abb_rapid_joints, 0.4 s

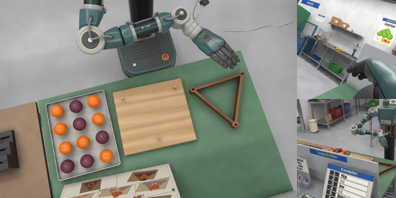R joints 64 22 -92 117 -13 -60 94, 496 184 184, 46 49 -74, 70 31 64, 96, tips 15 -12 123, 21 106 124, 4 106 125, -13 107 122, -28 104 102. Torso joints 766. Base. Camera 813 -193 1100, -24 6 -97, 25 97 0
MoveAbsJ [63.9,22.1,-91.8,117.0,-12.8,-59.8,94.1], vmax, fine, tool0;
g_MoveTo 96.0;
Set_thumb [15.0,-12.0,123.1];
Set_index [21.1,105.7,124.2];
Set_middle [4.0,106.4,125.3];
Set_ring [-12.5,106.7,121.6];
Set_little [-28.1,104.4,102.2];
Set_torso [765.7];
Set_base [0.0,0.0,0.0];

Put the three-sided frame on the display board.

MoveAbsJ [61.9,22.9,-90.6,117.7,-11.9,-65.3,94.7], vmax, fine, tool0;
Set_thumb [14.9,-12.0,123.1];
Set_index [21.1,105.6,124.3];
Set_middle [3.9,106.3,125.3];
Set_ring [-12.6,106.7,121.6];
Set_base [0.0,0.1,0.0];
